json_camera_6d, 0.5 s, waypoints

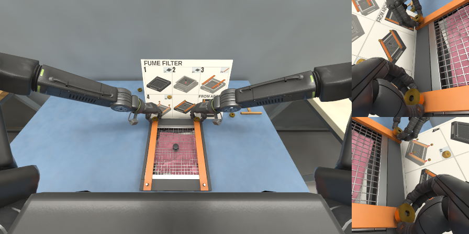R 108 10 587, 1 58 81, -84 -44 32, 20, tips 12 23 104, 20 57 105, 6 55 105, -8 36 47, -18 35 42. L -105 12 584, 0 58 82, -87 40 -28, 20, tips 13 -24 104, 19 -56 105, 4 -57 105, -9 -36 47, -18 -35 43. Base. Head 0 55. Camera 554, 0 -57 -82
{"right": {"position": [0.108, 0.010, 0.587], "rotation": [-0.542, 0.687, -0.484, -0.840, -0.439, 0.319], "gripper": 0.020, "thumb": [0.012, 0.023, 0.104], "index": [0.020, 0.057, 0.105], "middle": [0.006, 0.055, 0.105], "ring": [-0.008, 0.036, 0.047], "little": [-0.018, 0.035, 0.042]}, "left": {"position": [-0.105, 0.012, 0.584], "rotation": [0.489, 0.712, -0.504, -0.872, 0.398, -0.285], "gripper": 0.020, "thumb": [0.013, -0.024, 0.104], "index": [0.019, -0.056, 0.105], "middle": [0.004, -0.057, 0.105], "ring": [-0.009, -0.036, 0.047], "little": [-0.018, -0.035, 0.043]}, "base": [0.000, 0.000, 0.000], "head": [0.001, 0.960]}

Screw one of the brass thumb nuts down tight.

{"right": {"position": [0.109, 0.011, 0.587], "rotation": [-0.932, 0.297, -0.208, -0.362, -0.760, 0.539], "gripper": 0.005, "thumb": [0.015, 0.046, 0.096], "index": [0.017, 0.040, 0.099], "middle": [0.005, 0.047, 0.102], "ring": [-0.009, 0.036, 0.047], "little": [-0.018, 0.034, 0.043]}, "left": {"position": [-0.105, 0.011, 0.585], "rotation": [-0.050, 0.821, -0.568, -0.999, -0.045, 0.023], "gripper": 0.006, "thumb": [0.014, -0.046, 0.096], "index": [0.018, -0.043, 0.102], "middle": [0.005, -0.045, 0.101], "ring": [-0.009, -0.037, 0.047], "little": [-0.018, -0.035, 0.043]}, "base": [0.000, 0.000, -0.001], "head": [-0.005, 0.959]}
